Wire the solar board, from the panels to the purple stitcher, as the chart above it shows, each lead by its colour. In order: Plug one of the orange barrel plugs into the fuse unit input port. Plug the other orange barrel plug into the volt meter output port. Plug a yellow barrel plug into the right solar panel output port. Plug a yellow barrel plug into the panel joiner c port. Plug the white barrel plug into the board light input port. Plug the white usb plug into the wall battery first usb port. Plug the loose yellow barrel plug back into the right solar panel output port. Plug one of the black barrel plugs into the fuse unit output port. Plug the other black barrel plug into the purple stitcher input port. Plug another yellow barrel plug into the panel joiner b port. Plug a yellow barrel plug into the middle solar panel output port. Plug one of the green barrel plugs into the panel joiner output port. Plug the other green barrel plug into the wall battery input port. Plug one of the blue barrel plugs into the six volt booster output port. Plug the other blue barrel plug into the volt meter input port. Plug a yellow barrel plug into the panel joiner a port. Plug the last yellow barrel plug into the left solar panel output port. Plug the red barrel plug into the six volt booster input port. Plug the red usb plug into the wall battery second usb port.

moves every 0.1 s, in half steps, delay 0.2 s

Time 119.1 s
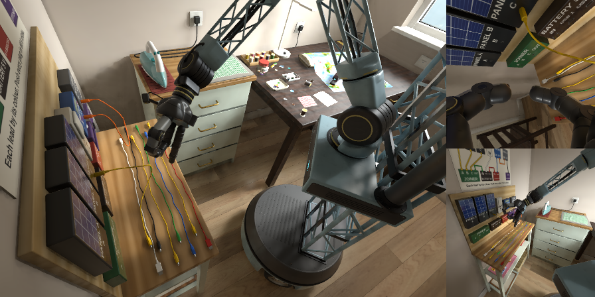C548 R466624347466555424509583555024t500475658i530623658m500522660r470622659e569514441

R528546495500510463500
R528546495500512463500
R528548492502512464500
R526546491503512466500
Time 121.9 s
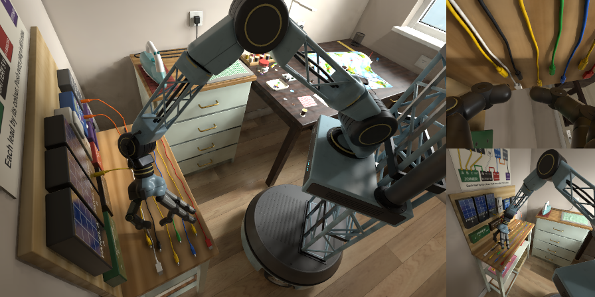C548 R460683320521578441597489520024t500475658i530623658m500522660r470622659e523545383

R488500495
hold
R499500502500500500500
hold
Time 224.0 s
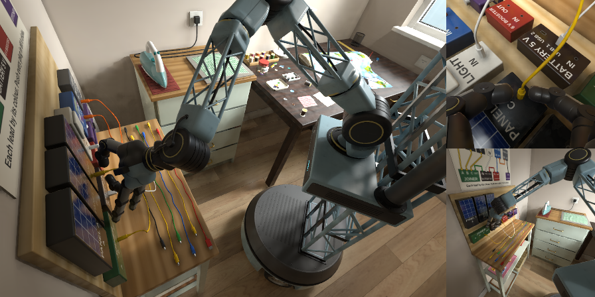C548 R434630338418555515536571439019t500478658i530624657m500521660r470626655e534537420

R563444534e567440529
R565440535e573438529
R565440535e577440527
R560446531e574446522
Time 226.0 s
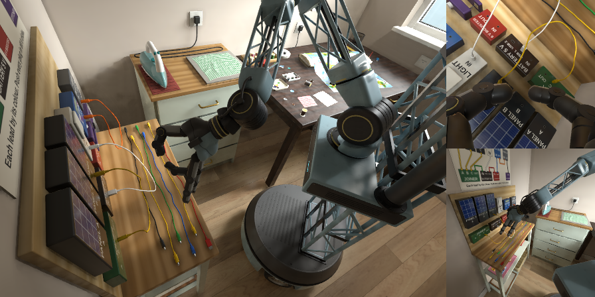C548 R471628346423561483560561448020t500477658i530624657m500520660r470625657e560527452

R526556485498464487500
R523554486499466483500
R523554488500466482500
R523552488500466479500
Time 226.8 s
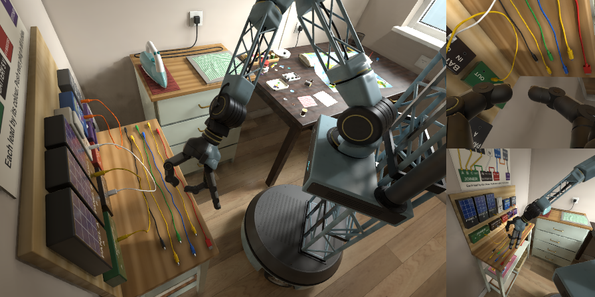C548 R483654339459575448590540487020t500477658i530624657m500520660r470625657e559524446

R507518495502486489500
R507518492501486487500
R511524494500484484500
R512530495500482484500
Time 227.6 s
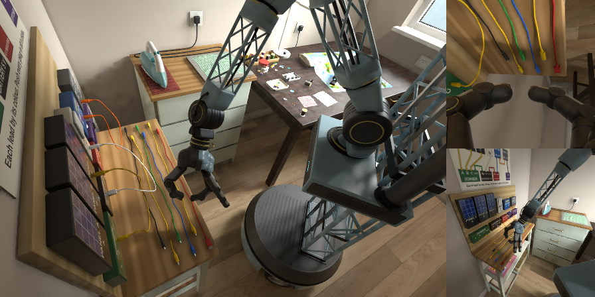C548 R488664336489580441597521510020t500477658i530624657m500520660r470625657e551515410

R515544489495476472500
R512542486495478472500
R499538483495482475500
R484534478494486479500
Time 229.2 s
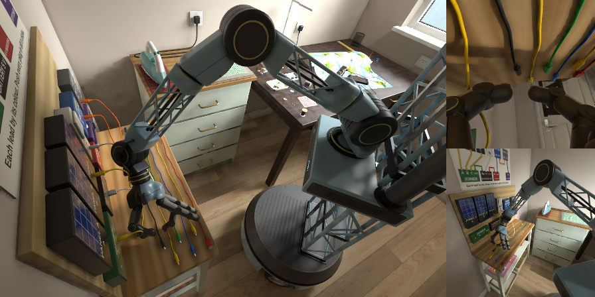C548 R467684316534571439592487537020t500477658i530624657m500520660r470625657e520551384

hold
hold
hold
hold
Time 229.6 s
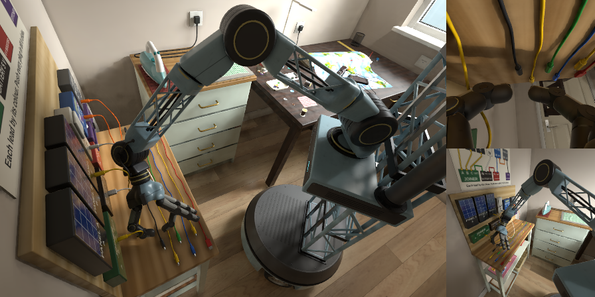C548 R467684316534571439592488537020t500477658i530624657m500520660r470625657e520551384

hold
R503506497
R505512491
R509520484
R510526479500502500500
R509530481
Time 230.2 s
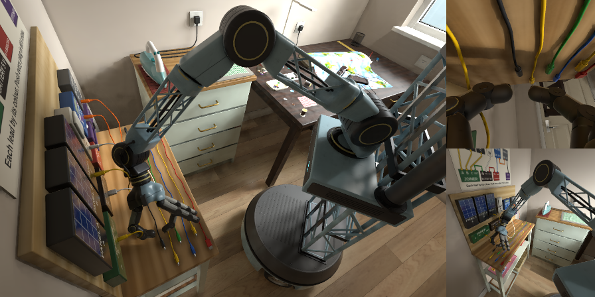C548 R467686315534571439592488537020t500477658i530624657m500520660r470625657e519553383

R506526487
R502520494
R501518498
R500514500
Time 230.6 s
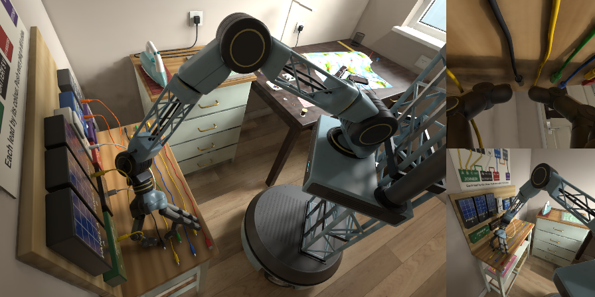C548 R469692312533571438593488536020t500477658i530624657m500520660r470625657e518556382

R500508500
R502506501
hold
hold
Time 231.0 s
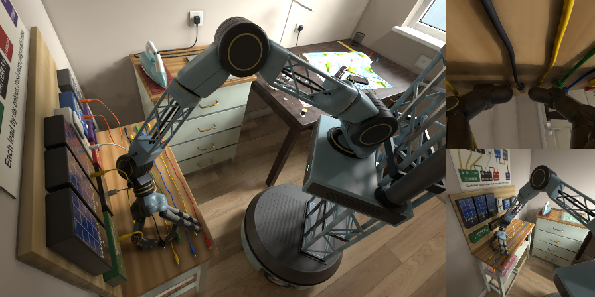C548 R469694311533571438593488536020t500477657i530624657m500520660r470625657e517557382

R502506501t500501501m500498500
R502508501t500504501m500495500
R502510501m500495500
R503510503t500504501m500495500
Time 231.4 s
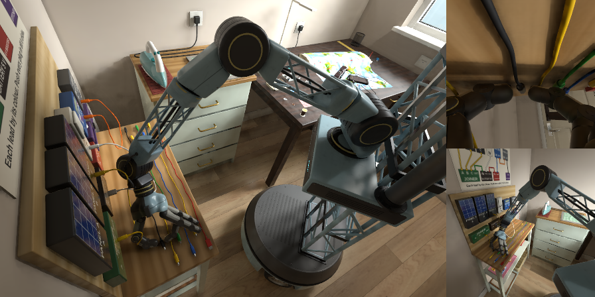C548 R469694311533571438593489536019t500478657i530625657m500520660r470625657e517557382

Rt500503501m500495500
Rt500503501m500495500
Rt500503501m500494500
Rt500503501m500499500
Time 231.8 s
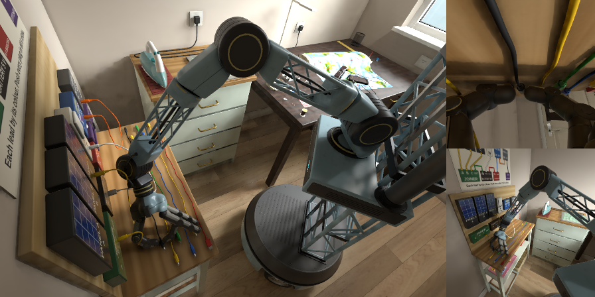C548 R468694311533572438593489536010t500481657i530625657m500514660r470625657e517557381

R506504502t500501499i500499501m500495497r500499500
R504498501t500507497i500494505m500487492r500496503
R504490501t500511494i500493506m500479487r500493506
R502482501i500493506r500492506
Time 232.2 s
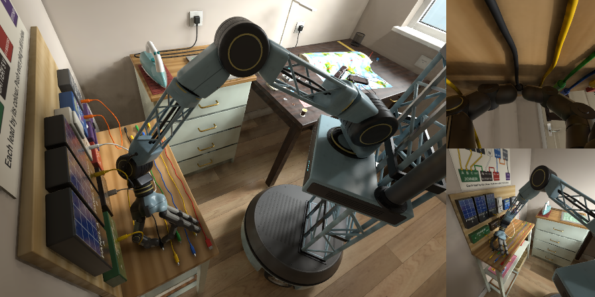C548 R468694312533572438593488536005t500483657i530625657m500512661r470624657e517557381

R500476500t500511494i500492506m500482489r500492506
R500472500t500508496i500492506m500487492r500492506
R505470504t500507497i500492506m500488494r500492505
R513470509i500492505m500488493r500492505
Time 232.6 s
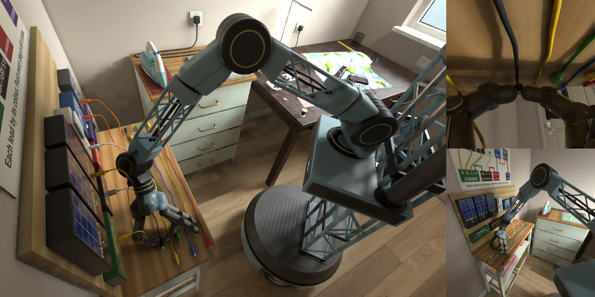C548 R469691312533571438593488536004t500483658i530617663m500511661r470615664e518555381

R531476519i500492505r500492505
R546484529i500492505r500492505e519464527
R560490541i500492504r500492505e521464534
R564494548r500492504e522462535
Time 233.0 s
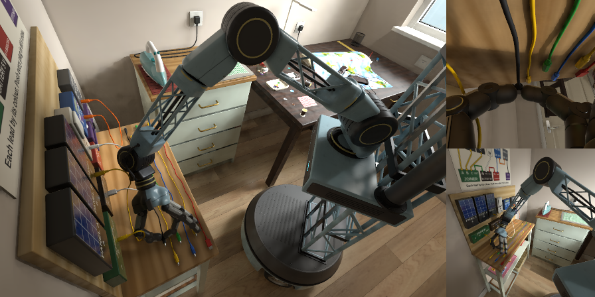C548 R472685314533571438593488536004t500483658i530607670m500511661r470606670e521548383

R567496548t500508495m500486491e522464532
R564496548t500510495i500496502m500484490e522468532
R556496546t500511494i500496502m500482489r500498501
R547496538t500510494i500496502m500483489r500498501
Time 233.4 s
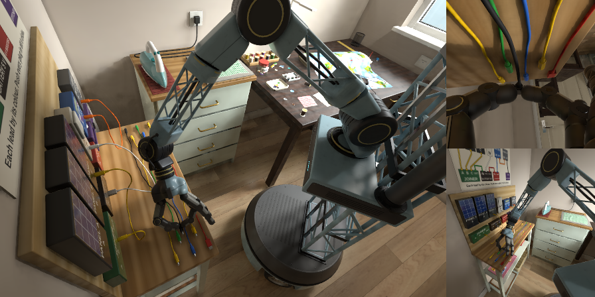C548 R486683323533571438593488535004t500483658i530599675m500511661r470597675e526540391

R526498522t500511494m500481488
R509500508t500508496i500497501m500486492r500497501
Rt500507496i500498500m500488493r500498501
Ri500499500r500499500
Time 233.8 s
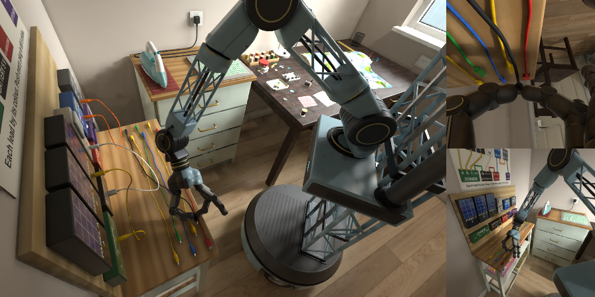C548 R495683331533571438593488535004t500483658i530595676m500511661r470595676e530535396

Ri500501500
R499496504r500501499
R498490511504502501500
R493482526507508504500
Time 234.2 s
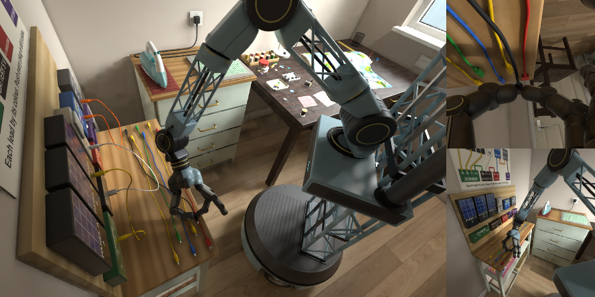C548 R495683331533571438593488536004t500483658i530594677m500511661r470593677e530535396

R490474542510512506500
R483468562516516509500
R478466577522520511500
R475466587524522513500t500508495i500501499m500486491
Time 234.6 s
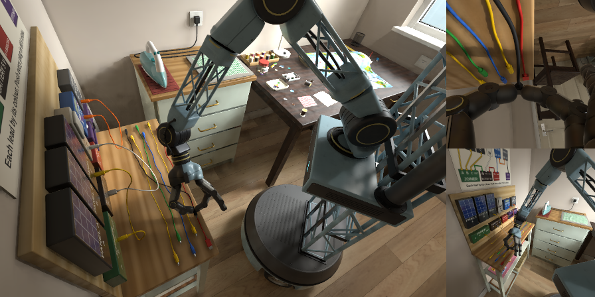C548 R493678338527576441595489529004t500483658i530594677m500511661r470594676e537527396

R474468591522524514500t500510494m500484489
R471470591521526516500t500511494m500482488
R468468592522526517500t500512493m500480487
R467468590522526517500t500514492m500478485
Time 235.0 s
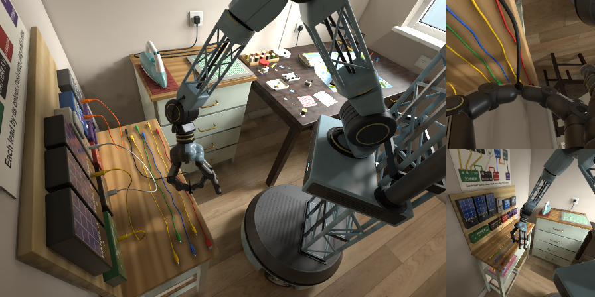C548 R487671357509587451599496510004t500483658i530594676m500511661r470594676e548515396

R464464588520528517500t500514491m500477484
R459462586517528520500
R456460584516528522500e543470508
R455458583516528522500e539474507
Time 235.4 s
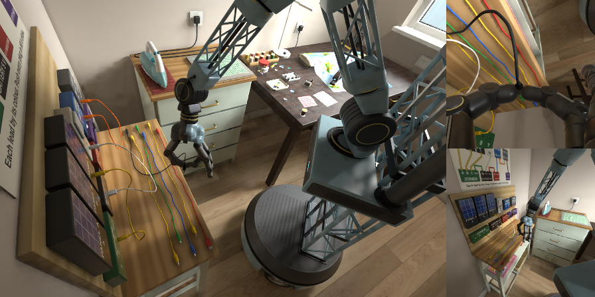C548 R479664377489593464599508490004t500483658i530595676m500511661r470594676e559507396

R452454580514528520500e536478505
R448452574511526520500
R445450572510526522500
R445448569509526523500
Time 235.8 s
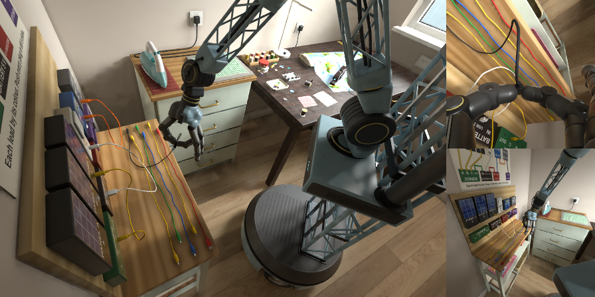C548 R469654395468592478593525472004t500483658i530595676m500511661r470594676e566502398

R444446568509526523500
R441446565507524525500
R439444561507522525500
R439442561505522525500
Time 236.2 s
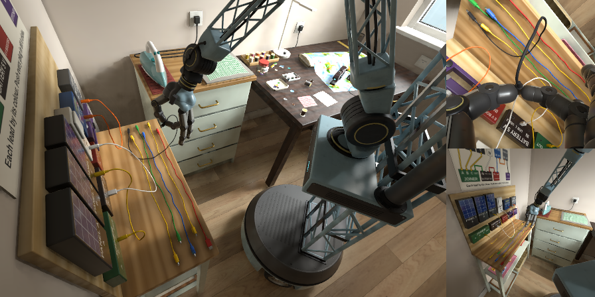C548 R458644409452587489582540459004t500483658i530595676m500511661r470594676e570500400

R439442555503520524500
R443446551502518523500
R452454540501516520500
R457460534501512517500
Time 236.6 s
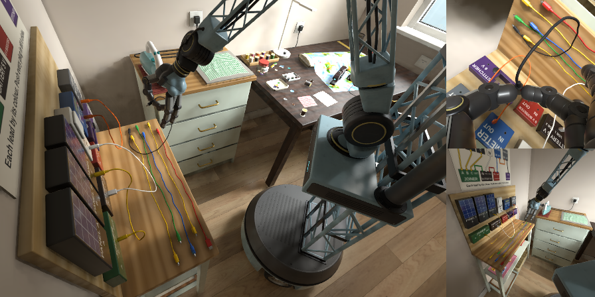C548 R443630424436576502564556447004t500483658i530595676m500511661r470594676e573500408

R457460531501510517500e511514576
R452456537501512520500e510518583
R445450545499514523500e504524581
R439458537499512523500e492530573
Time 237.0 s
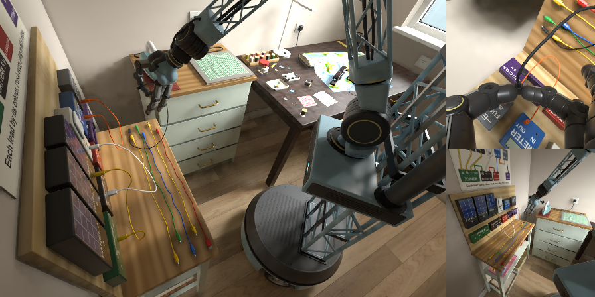C548 R434621432427568510552563442004t500483658i530595676m500511661r470594676e574502421

R434474524499510520500e477538563
R432498507500508516500e459544550
R432520493499506510500e447550536
R430542476500502506500
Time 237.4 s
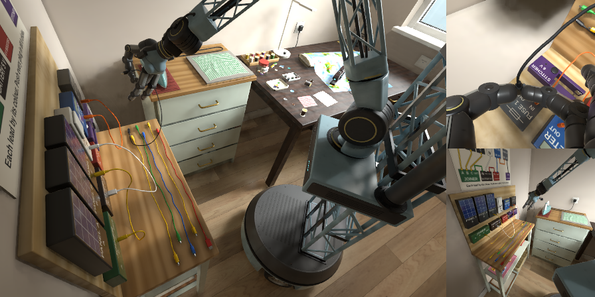C548 R422614439420558515538569438004t500483658i530595676m500511661r470594676e572507431

R433556468
R437558463
R441554464
R451544468
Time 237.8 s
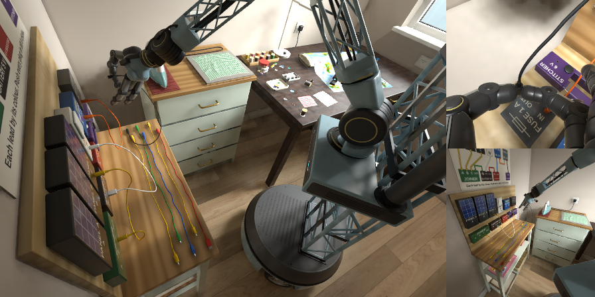C548 R405623435418554518533570437004t500483658i530595676m500511661r470594676e555521435

R461534474
R475520483
R485512490i500499500m500477485
R494506495t500511494i500498501m500482489r500498501
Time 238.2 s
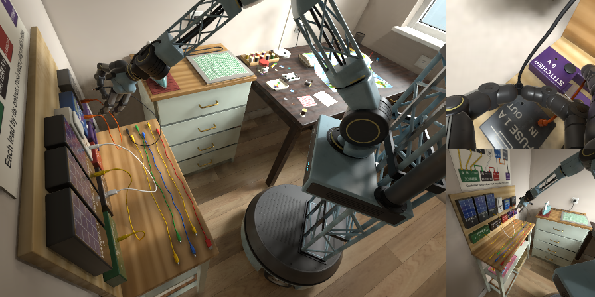C548 R396630430418554518533571437004t500483658i530595676m500511661r470594676e547527433

Rt500507496i500497501m500487493
Ri500499501r500499501
Rt500508496
Ri500501500r500501500
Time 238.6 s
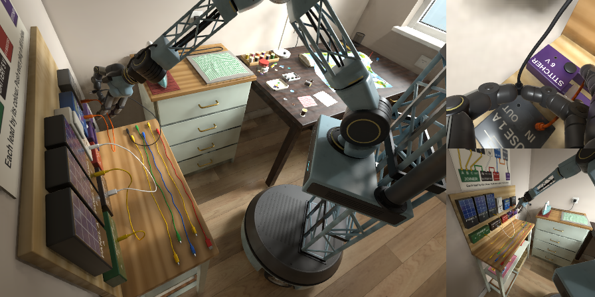C548 R394632429418554517533571437004t500483659i530593677m500510662r470593677e545529433

hold
hold
R495496496500504500500
R491494489501506498500
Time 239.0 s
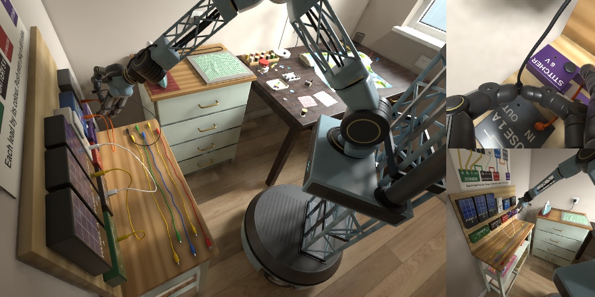C548 R394632428418554517533571437004t500483659i530593677m500510662r470594677e545529433

R483490477503506497500t500509495i500501499m500486491
R480486474501508496500t500508495m500487492
R480488477501508496500m500486491r500501500
R483492483503506497500
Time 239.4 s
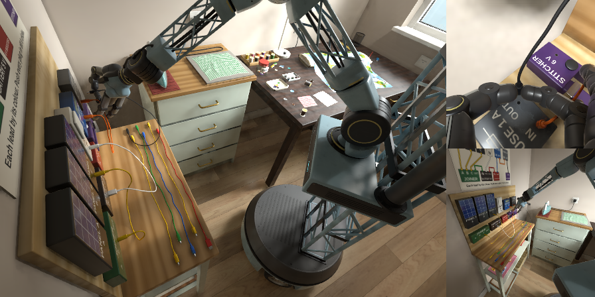C548 R391630425419555521532571437004t500484659i530594677m500510662r470594677e542528424

R486496488t500510494m500484490
R488498492t500511493m500482488
R490500494t500512493m500480487
R491498495t500514491m500478485
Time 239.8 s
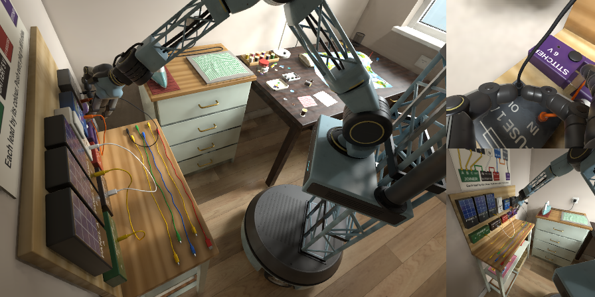C548 R388629422421556524531571437004t500484659i530594676m500510662r470595677e540529419

Rt500515491m500476484
hold
hold
Rt500515490
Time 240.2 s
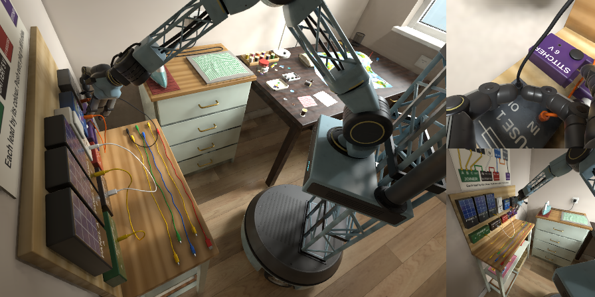C548 R388629422421556524531571437004t500484659i530594676m500510662r470595677e539529419

hold
hold
R498500499t500514491i500502500m500477485r500501499
R500500500t500508494i500511495m500487490r500511494
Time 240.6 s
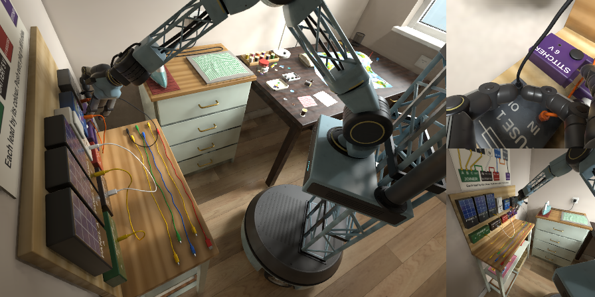C548 R388629422421556524531571437004t500484659i530594676m500510662r470595677e539529419

R499500502t500499498i500520489m500502496r500521487
R497502503499498502500t500494500i500522485m500509499
R496508505499494502500i500519486m500510499r500518489
R495514503499492502500t500495500i500513490m500509501r500515489
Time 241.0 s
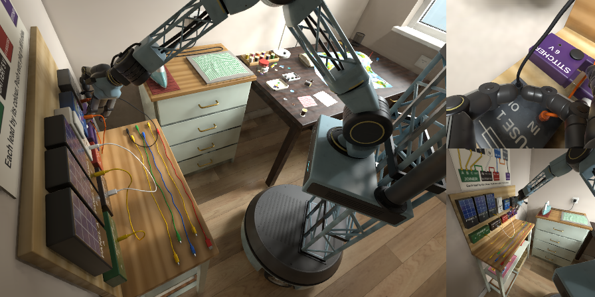C548 R387629422421556524531571437005t500484658i530609669m500512659r470603672e540529420

R495510503499494502500i500506495m500506500r500512490
R496504505499496502500i500502498r500508493
Rm500501500r500507494
Ri500501499m500498500r500506495
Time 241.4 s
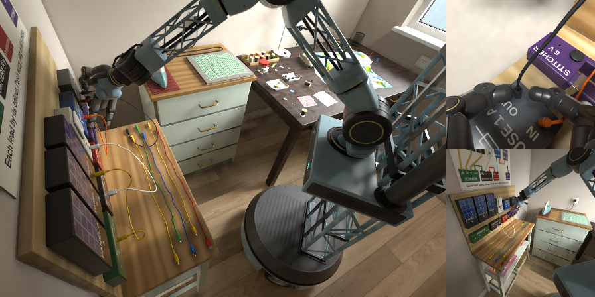C548 R386631423419556519533570437020t500478658i530624658m500522660r470619662e539531423

Rm500497500r500504496
Rr500501498
hold
Rr500500499
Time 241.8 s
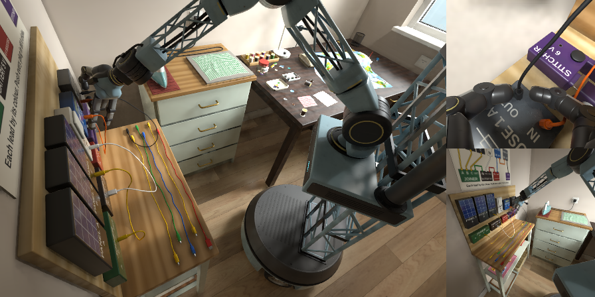C548 R386631423419556519534570437020t500478658i530624657m500521660r470624657e539531423

Rt500503500m500497500r500503497
Rt500505500m500495500r500504496
hold
Rt500504500m500495500r500504496
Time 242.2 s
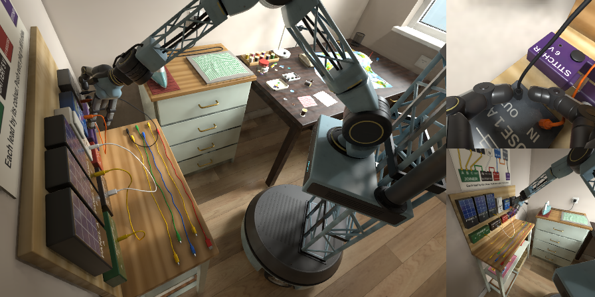C548 R386631423419556519534570437017t500479658i530624657m500519660r470621661e539531423

Rt500503500m500495500
Rt500498500m500499500
Rt500504498i500498502m500492496r500503498
R498500499t500509495i500495505m500484491r500499501
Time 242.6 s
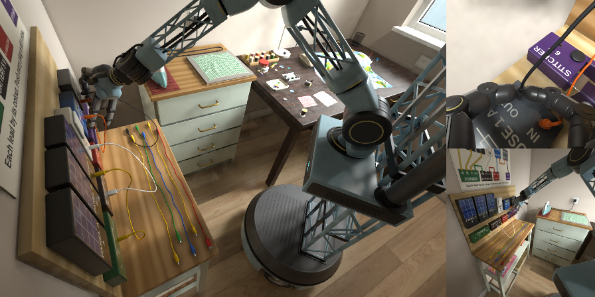C548 R386631423419556519534570437009t500482658i530624657m500515661r470620661e539531423

R496500499t500514492i500493506m500479487r500495504
R493500496i500492506r500491507
R490500496t500513493i500492506m500480488
R487502494i500492506
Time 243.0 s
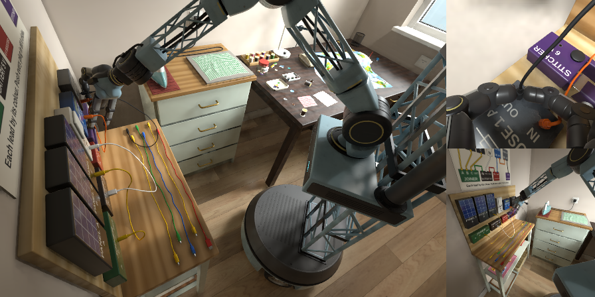C548 R386631423419556519534570437006t500483657i530621661m500512659r470621661e539531423

R484504494i500492505r500492506
R481504494i500492505
R481504491i500492505r500492506
Ri500492505r500492506
